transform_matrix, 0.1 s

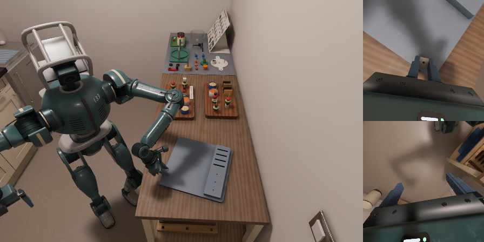R 333 -417 233, 0 0 -100, 0 100 0, 110. L 475 155 50, 31 40 -86, 79 -61 0, 21. Base. Camera 976 -233 1011, -51 50 -70, 70 72 0
right matrix: -1.000 0.000 0.000 0.333 0.000 1.000 0.000 -0.417 0.000 0.000 -1.000 0.233; gripper: 0.110
left matrix: 0.532 0.790 0.306 0.475 0.681 -0.613 0.400 0.155 0.503 -0.004 -0.864 0.050; gripper: 0.021
base: 0.000 0.000 0.000

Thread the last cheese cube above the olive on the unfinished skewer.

left matrix: 0.534 0.788 0.308 0.466 0.679 -0.616 0.398 0.186 0.504 -0.003 -0.864 0.078; gripper: 0.019
